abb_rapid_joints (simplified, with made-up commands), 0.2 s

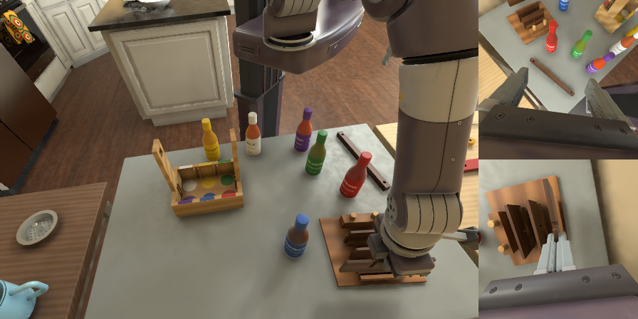R joints 39 63 13 76 26 28 80, 460 -454 111, 17 12 -98, 61 -79 1, 5. L joints -18 14 30 119 82 39 27, 322 -43 300, -6 -64 -77, -100 9 0, 94. Torso joints 873. Base. Camera 340 -736 614, -44 49 -75, 80 60 -7
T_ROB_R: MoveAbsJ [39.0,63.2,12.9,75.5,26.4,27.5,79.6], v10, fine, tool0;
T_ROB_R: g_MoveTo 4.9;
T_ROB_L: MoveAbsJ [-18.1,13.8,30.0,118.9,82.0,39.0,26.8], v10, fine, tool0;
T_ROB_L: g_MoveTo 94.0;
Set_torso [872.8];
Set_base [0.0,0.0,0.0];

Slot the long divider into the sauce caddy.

T_ROB_R: MoveAbsJ [45.1,59.3,12.8,78.0,24.8,29.9,77.2], v300, fine, tool0;
T_ROB_R: g_MoveTo 0.0;
T_ROB_L: MoveAbsJ [-18.2,13.8,30.0,118.9,82.0,38.9,26.9], v10, fine, tool0;
Set_base [0.1,0.2,0.0];
